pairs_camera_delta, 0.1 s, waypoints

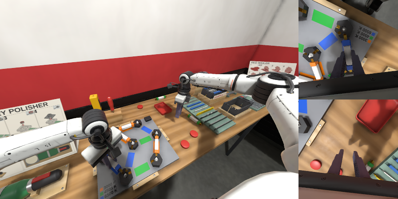R 195 99 670, 0 83 56, 55 -47 69, 31. L -166 276 439, -4 81 58, -53 47 -70, 19. Base. Head -26 34. Camera 544, 0 -83 -56

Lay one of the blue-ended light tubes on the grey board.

R: position x=+29 y=-3 z=+5 rotation rx=+0.0 ry=+4.0 rz=+2.7 | L: position x=+2 y=+0 z=+4 rotation rx=+0.4 ry=+1.3 rz=+0.9 grip=-10 | base forward=+0 left=+0 turn_left=+0.0
